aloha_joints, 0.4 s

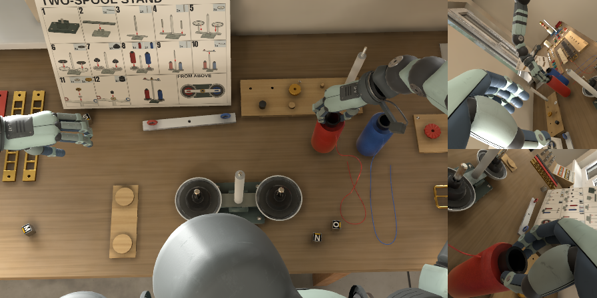R joints 102 43 47 84 24 -35 -120, 511 -205 932, 0 0 -100, 9 100 0, 26, tips 12 22 103, 20 61 105, 4 60 103, -8 35 47. L joints 63 91 128 112 51 -52 -122, 384 282 1136, 9 -41 -91, -18 89 -42, 45, tips 13 -11 105, 18 -68 106, 3 -68 106, -10 -69 102. Torso joints 822. Base. Camera 77 30 1935, 35 0 -94, -3 -100 -1
[1.094, 1.596, 2.237, 1.948, 0.890, -0.903, -2.130, 0.56, 0.013, -0.011, 0.105, 0.018, -0.068, 0.106, 0.003, -0.068, 0.106, -0.010, -0.069, 0.102, 1.787, 0.751, 0.816, 1.469, 0.420, -0.607, -2.092, 0.32, 0.012, 0.022, 0.103, 0.020, 0.061, 0.105, 0.004, 0.060, 0.103, -0.008, 0.035, 0.047, 0.822, 0.000, 0.000, 0.000]

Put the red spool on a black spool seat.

[1.093, 1.599, 2.236, 1.951, 0.886, -0.904, -2.128, 0.56, 0.013, -0.010, 0.105, 0.018, -0.068, 0.106, 0.003, -0.068, 0.106, -0.010, -0.069, 0.102, 1.988, 0.951, 0.812, 1.832, 0.549, -0.482, -2.054, 0.13, 0.016, 0.052, 0.091, 0.018, 0.041, 0.100, 0.005, 0.047, 0.100, -0.008, 0.036, 0.047, 0.822, 0.000, 0.000, 0.000]
